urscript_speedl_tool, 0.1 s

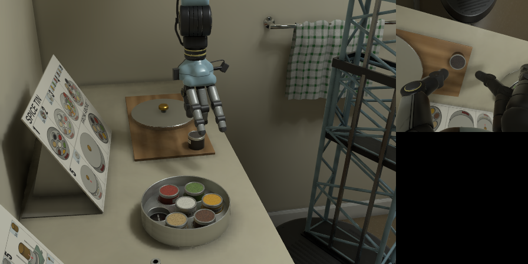R 3 594 1199, 2 100 -5, 37 -5 -93, 61, tips 0 -43 176, 30 124 157, 0 41 178, -30 125 157. Camera 711, 1 47 88, 100 -2 0

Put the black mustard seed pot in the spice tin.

speedl(in_tool([0.017, -0.035, 0.002, 0.04, 0.02, 0.07]), a=5)
rq_move(152)
set_thumb([0.000, 0.000, 0.000])
set_index([0.000, 0.000, 0.000])
set_middle([0.000, 0.000, 0.000])
set_ring([0.000, 0.000, 0.000])
